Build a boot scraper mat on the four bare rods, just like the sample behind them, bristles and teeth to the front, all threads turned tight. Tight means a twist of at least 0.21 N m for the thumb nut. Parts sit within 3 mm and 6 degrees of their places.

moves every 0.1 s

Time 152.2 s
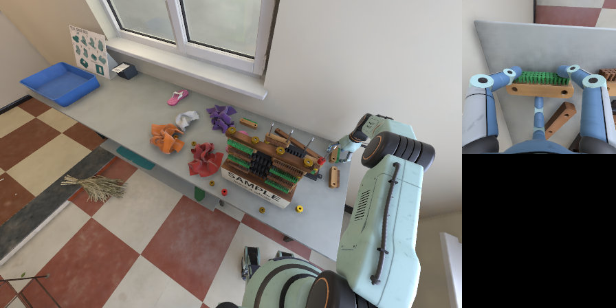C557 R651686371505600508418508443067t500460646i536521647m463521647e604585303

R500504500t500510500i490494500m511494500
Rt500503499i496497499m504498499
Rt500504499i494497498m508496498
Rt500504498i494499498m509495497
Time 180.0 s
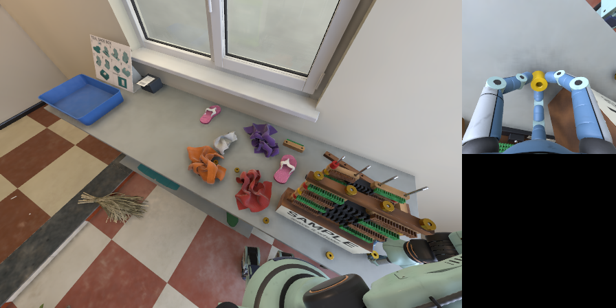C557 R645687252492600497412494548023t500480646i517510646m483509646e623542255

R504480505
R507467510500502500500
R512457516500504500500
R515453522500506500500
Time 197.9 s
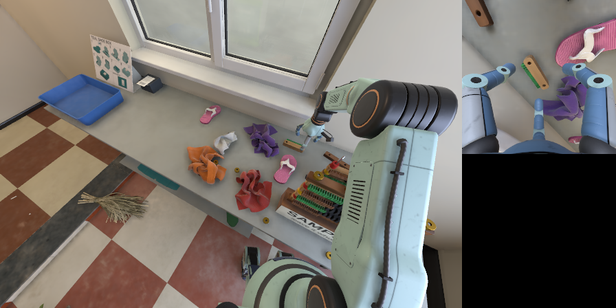C557 R596664378504600507400504499085t500449646i544526647m456525647e574550302

R497540538
R498538528
R500528516
R501518508
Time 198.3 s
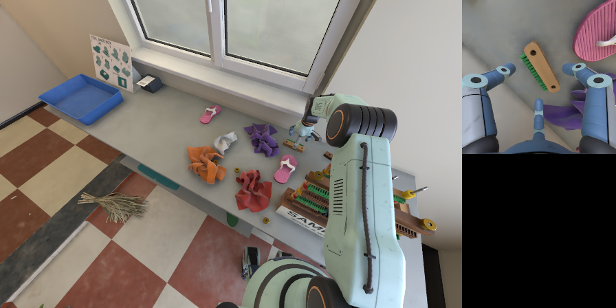C557 R595678388505600507400505499085t500449646i544526647m456525647e574569311

R501508503
hold
hold
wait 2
R501500500
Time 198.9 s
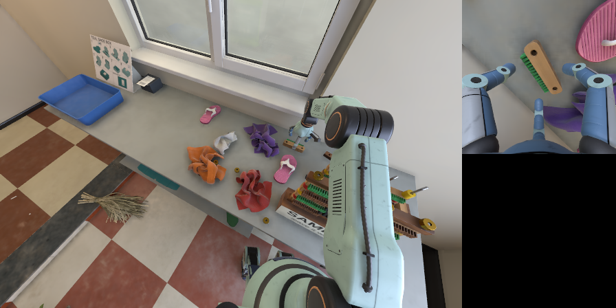C557 R595679389505600508400505499085t500449646i544526647m456525647e574571312

hold
hold
hold
R500506501
R500512502t500506500i495497500m505497500
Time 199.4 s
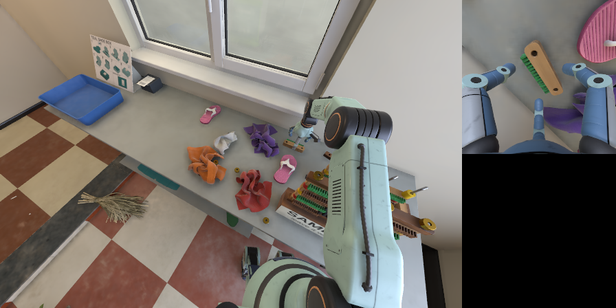C557 R595681389505600508400505499085t500449646i544526647m456525647e574572312

R500515503t500512500i490494500m510494500
R500515503500501500500t500512500i490494500m510494500
R500512501t500512500i490494500m511494500
R500507501t500511500i490494500m511494500
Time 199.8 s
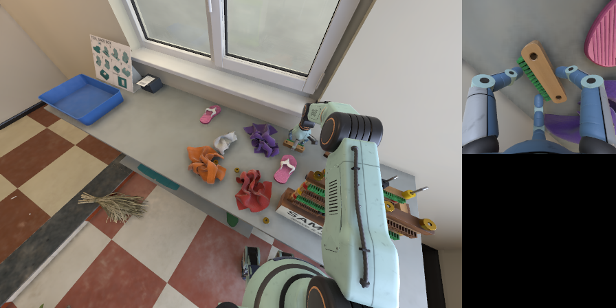C557 R595686390505600508400505500058t500464646i533519647m468518647e575577313

R500504500t500503500i495497499m505498499
Rt500504499i491495497m506497498
Rt500503498i490494496
R500500500t500507498i488493497m508498498
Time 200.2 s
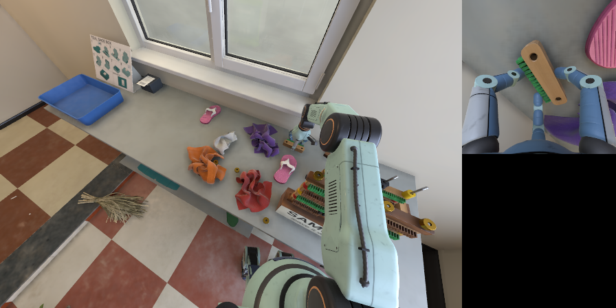C557 R595687390505600508400505500053t500466646i531518646m470515646e575578314

Ri489493497
Ri490493498m508500499
Rm507501499
Rt500504499m507502499
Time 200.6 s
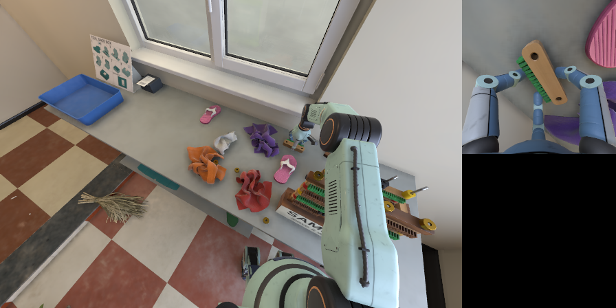C557 R595687390505600508400505500050t500469646i532519647m472514646e575578314

hold
hold
hold
R501491497
R502481493500501500500i489492497m506503499
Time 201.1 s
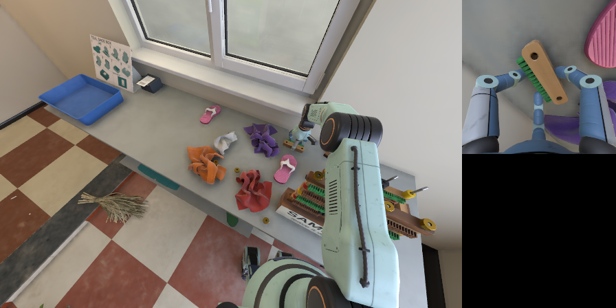C557 R595686389505600508400505500050t500469646i533519647m473515646e575576313

R503468487500506501500
R505459481500513502500
R508457478500521502500t500504499i487494497m505497498
R509462476499528502500
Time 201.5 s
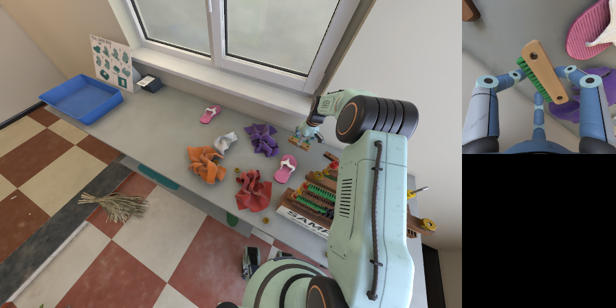C557 R598670382504600508402502519050t500469646i533518647m473515646e575559307

R508466477499531503500
R508469478499533503500
R508471478499534502500i489492497m506502499
R507473479499534502500
